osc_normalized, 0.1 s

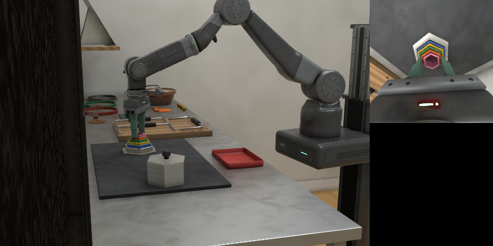R 697 -179 80, -1 0 -100, 67 75 0, 48. Camera 1124 1252 429, -38 -90 -21, -92 39 0

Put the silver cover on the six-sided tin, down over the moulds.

[0.000, 0.020, 0.033, 0.000, 0.000, 0.000, 0.13]
